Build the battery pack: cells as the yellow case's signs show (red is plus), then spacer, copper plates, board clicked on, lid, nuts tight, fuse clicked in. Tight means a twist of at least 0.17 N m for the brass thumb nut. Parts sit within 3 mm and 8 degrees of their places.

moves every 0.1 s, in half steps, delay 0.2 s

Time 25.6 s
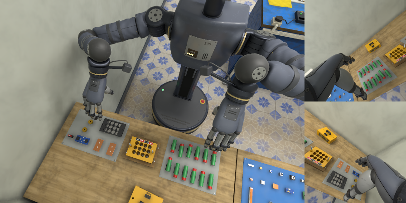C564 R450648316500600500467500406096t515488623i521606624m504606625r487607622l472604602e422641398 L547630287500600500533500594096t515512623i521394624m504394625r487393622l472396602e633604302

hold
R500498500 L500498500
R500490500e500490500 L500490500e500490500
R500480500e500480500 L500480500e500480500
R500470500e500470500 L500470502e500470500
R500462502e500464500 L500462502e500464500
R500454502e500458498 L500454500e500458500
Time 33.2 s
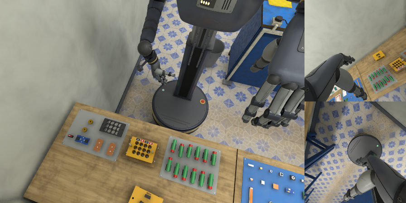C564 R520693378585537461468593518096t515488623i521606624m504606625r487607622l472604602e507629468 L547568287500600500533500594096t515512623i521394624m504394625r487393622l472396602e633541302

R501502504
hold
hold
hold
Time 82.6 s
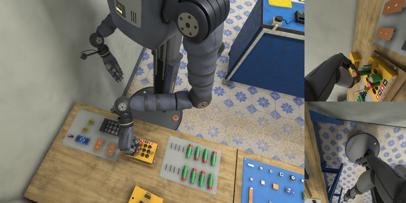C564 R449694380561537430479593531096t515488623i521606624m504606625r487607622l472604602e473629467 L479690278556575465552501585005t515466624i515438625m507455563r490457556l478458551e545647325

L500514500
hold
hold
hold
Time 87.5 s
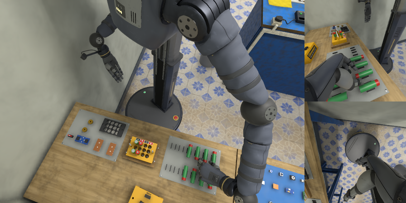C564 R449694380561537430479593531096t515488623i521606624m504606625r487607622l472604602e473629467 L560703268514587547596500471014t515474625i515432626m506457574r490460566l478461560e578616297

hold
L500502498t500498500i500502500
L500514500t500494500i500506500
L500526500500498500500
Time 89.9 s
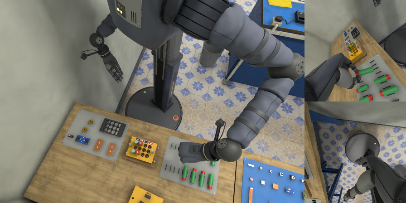C564 R449694380561537430479593531096t515488623i521606624m504606625r487607622l472604602e473629467 L527678275500597478598495480004t515466624i515439625m507455563r490458556l478458551e601606334

L384488530439496514500e418598624
L384496530438496514500e398590627
L383502528437496512500e387572621
L399510525447496510500e394548598
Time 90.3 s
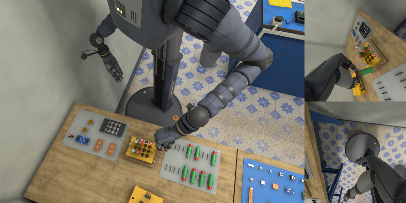C564 R449694380561537430479593531096t515488623i521606624m504606625r487607622l472604602e473629467 L502674280492578438599498485004t515466624i515439625m507455563r490457556l478458551e585625359

L422520519459498508500e415530569
L457522510474500505500t502483494i503517493
L486514503t502485495i503516494
Lt501487496i502514495
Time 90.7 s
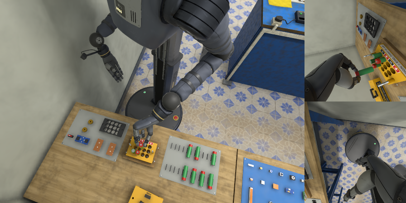C564 R448694380561537430479593531096t515488623i521606624m504606625r487607622l472604602e473629467 L482676284490550414599500488004t515466624i515439625m507455563r490457556l478458551e567633375

Lt501493498i501508497
L500502502t501492498
hold
hold
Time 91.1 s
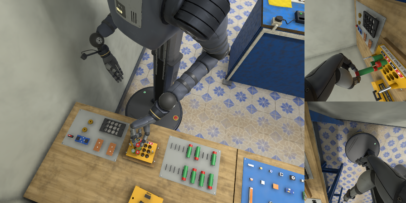C564 R449694380561537430479593531096t515488623i521606624m504606625r487607622l472604602e473629467 L482677284489549413599500488005t515467624i515439625m507455563r490457556l478458551e567633374

L502500500
hold
L504500499
hold
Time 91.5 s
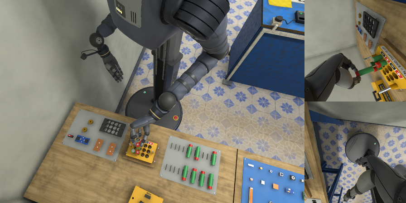C564 R449694380561537430479593531096t515488623i521606624m504606625r487607622l472604602e473629467 L482677284489549413599500488005t515468624i516439625m507455563r490457556l478458551e567633374

hold
hold
L500504500504500497500
L498512500505500495500
L498524500506500497500
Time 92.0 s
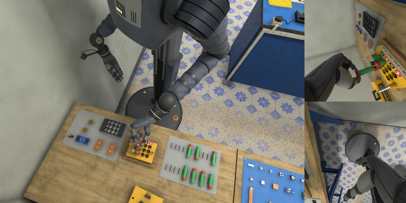C564 R449694380561537430479593531096t515488623i521606624m504606625r487607622l472604602e473629467 L482677284489549413599500488005t515468624i516439625m507455563r490457556l478458551e567633374

L498536500
L500536500
L500532500
L500526500
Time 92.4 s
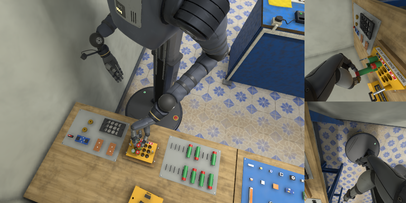C564 R449694380561537430479593531096t515488623i521606624m504606625r487607622l472604602e473629467 L482684284490552415599498488005t516468624i516439625m507455563r490457556l478458551e566634373

L500520500
L500512500
hold
hold
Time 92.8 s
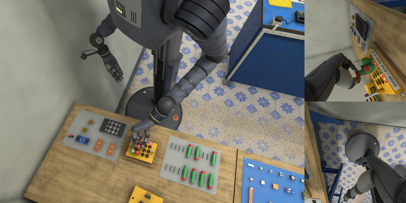C564 R449694380561537430479593531096t515488623i521606624m504606625r487607622l472604602e473629467 L482688284490552415599498488005t516468624i516439625m507455563r490457556l478458551e566635371

hold
hold
hold
L498498500
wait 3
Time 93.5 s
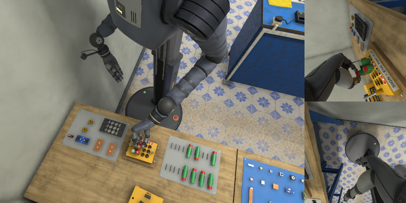C564 R449694380561537430479593531096t515488623i521606624m504606625r487607622l472604602e473629467 L482688284490552415599498488005t516468624i516439625m507455563r490457556l478458551e566635371

L500514500
L500528500
L500522500
hold
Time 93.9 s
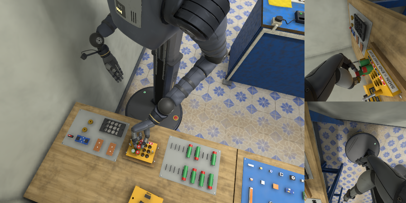C564 R449694380561537430479593531096t515488623i521606624m504606625r487607622l472604602e473629467 L482691284490552415599498488005t516468624i516439625m507455563r490457556l478458551e565636370

hold
L500500502
hold
hold
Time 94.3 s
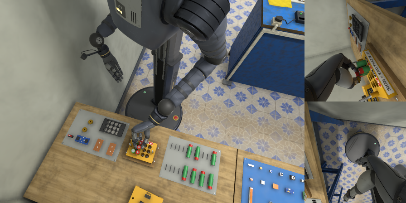C564 R449694380561537430479593531096t515488623i521606624m504606625r487607622l472604602e473629467 L482692284490552415599498488005t516468624i516439625m507455563r490457556l478458551e565636370

Lt500495499i501504499
L500502500t501500500i500501500
Lt500501500i500499500
Lt500503500i500497500
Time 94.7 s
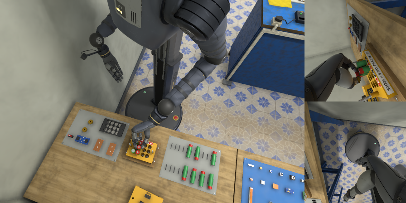C564 R449694380561537430479593531096t515488623i521606624m504606625r487607622l472604602e473629467 L482692284490552415599498488006t516468624i516438625m507455563r490457556l478458551e565636370

Lt500504500i500496500
Lt500504500m500500501
Lm500501505r500502503l500500503
Lt499501500i499498500m500500506r500502506l501502505
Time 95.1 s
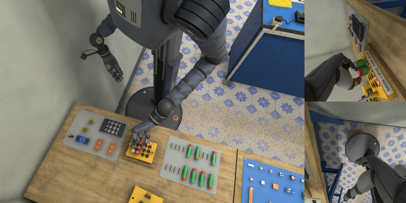C564 R449694380561537430479593531096t515488623i521606624m504606625r487607622l472604602e473629467 L482692284490552415599498488012t516472624i516435625m507455563r490457556l478458551e565636370

L500486500t499501500m500501504r500501504l500501503
L500464500i500499500m500500502r500500502l501502504
L510450498m499500502r500500502l501501504
L528450495l501501503
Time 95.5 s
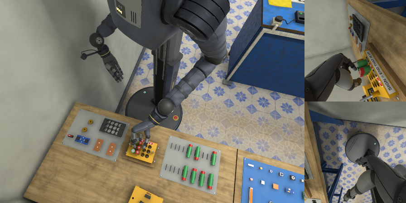C564 R449694380561537430479593531096t515488623i521606624m504606625r487607622l472604602e473629467 L482689284490552415599498487014t515474624i515432625m507456569r490459561l478460556e566635371

L555460488507496495500m500500502r500500502l500500502
L586474480522490488500m500500502r500500502
L605484474537488481500m500500502e550474476
L610490471546488475500m500500502r499500502e554476453
